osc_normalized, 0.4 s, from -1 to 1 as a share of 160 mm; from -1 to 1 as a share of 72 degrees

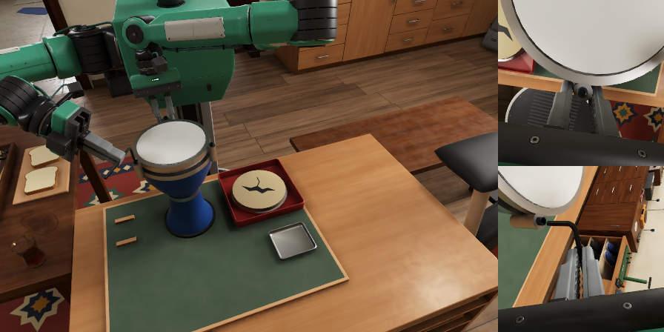R 569 -145 330, 40 77 -50, 22 45 87, 4. L 383 -52 269, 33 4 -94, 9 -100 -1, 18. Base. Camera 1113 7 753, -72 14 -68, 23 97 -4

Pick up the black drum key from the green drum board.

[-0.039, -0.017, -0.030, 0.006, 0.000, -0.113, 1.00, 0.000, 0.000, 0.000, 0.000, 0.000, 0.000, 1.00, 0.000, 0.000, 0.000]
